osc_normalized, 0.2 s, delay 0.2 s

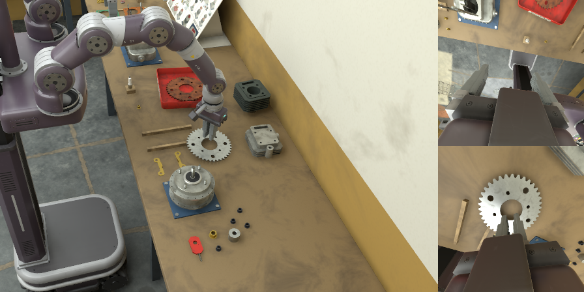R 524 -223 63, 0 0 -100, 64 -77 0, 14. L 285 221 311, 1 1 -100, -1 -100 -1, 94. Base. Camera 61 -1376 1199, 29 66 -69, 94 -32 9

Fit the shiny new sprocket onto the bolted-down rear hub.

[0.018, -0.003, -0.090, 0.051, 0.053, 0.004, 0.70, 0.003, 0.000, -0.001, 0.000, 0.000, 0.000, -1.00, 0.000, 0.000, 0.000]
